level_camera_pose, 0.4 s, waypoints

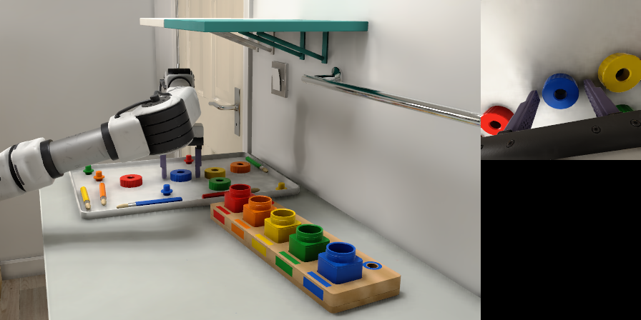R -145 381 1299, 0 100 -1, 99 0 12, 71. Base. Camera 402, 0 26 97, 100 -1 0
R464595575500600499599500512071 B500500500

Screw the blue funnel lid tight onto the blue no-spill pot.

R464595575500600499599500512048
